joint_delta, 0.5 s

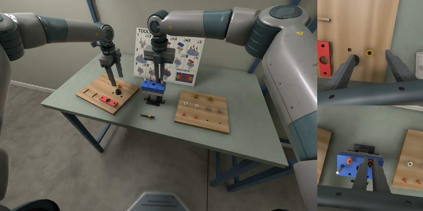R joints 102 9 -101 77 -77 84 -101, 661 17 986, 0 0 -100, -23 -97 0, 11. L joints 105 29 -122 70 -68 72 -69, 740 269 924, 0 0 -100, 97 -23 0, 76. Torso joints 678. Base. Head 2 49. Camera 135 4 1400, 65 2 -76, 3 -100 0

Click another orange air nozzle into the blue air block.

R501499501497502503498519 B500500500
